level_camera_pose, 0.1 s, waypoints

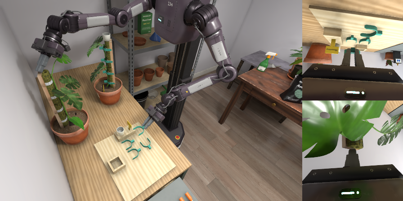R -432 401 585, -25 63 -74, 95 3 -31, 0. L 24 782 614, -60 62 -51, 64 -1 -77, 11. Base. Camera 1665, 5 68 73, 100 -8 0
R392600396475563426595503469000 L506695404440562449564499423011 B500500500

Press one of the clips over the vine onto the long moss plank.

R391604396475563427595501469000 L491686400439564453561500421000
